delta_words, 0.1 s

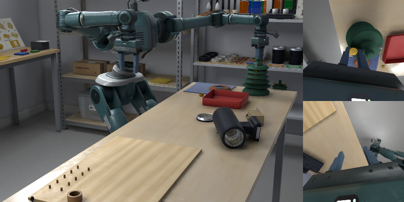R -94 322 1657, 0 100 0, -81 0 59, 61. L 581 381 2212, 1 100 -2, -69 -1 -73, 24. Base. Camera 1311, 0 27 96, 100 1 0

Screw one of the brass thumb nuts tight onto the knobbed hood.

R right 0 L left 1 up 1 ccw 25 open 15 B500500500
